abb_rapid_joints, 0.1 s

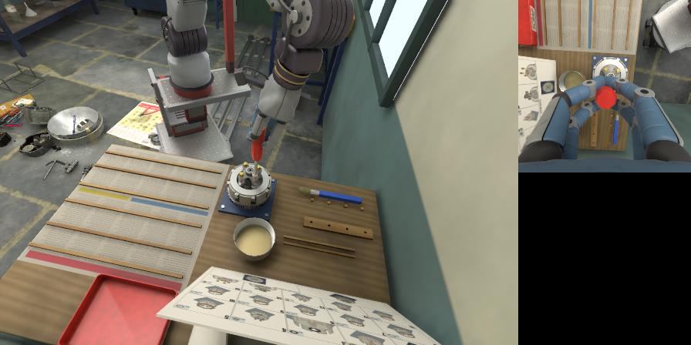R joints -7 31 79 -13 80 -139, 868 15 257, -15 -24 -96, -86 52 1, 0, tips 20 -5 144, 18 5 145, -18 10 146, -18 -8 145. Torso joints 391. Camera 1223 -175 626, -56 31 -77, 43 90 5
MoveAbsJ [-6.8,31.2,79.4,-12.7,80.0,-138.6], vmax, fine, tool0;
g_MoveTo 0.0;
Set_thumb [20.0,-4.8,143.5];
Set_index [18.4,4.8,145.0];
Set_middle [-18.4,10.2,146.5];
Set_ring [-18.4,-8.2,144.9];
Set_torso [391.2];

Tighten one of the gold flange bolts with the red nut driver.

MoveAbsJ [-6.4,33.3,76.2,-12.1,84.9,-128.5], vmax, fine, tool0;
Set_thumb [18.6,19.7,126.9];
Set_index [18.4,-33.4,113.3];
Set_middle [-18.4,-32.9,113.4];
Set_ring [-18.4,32.7,113.7];
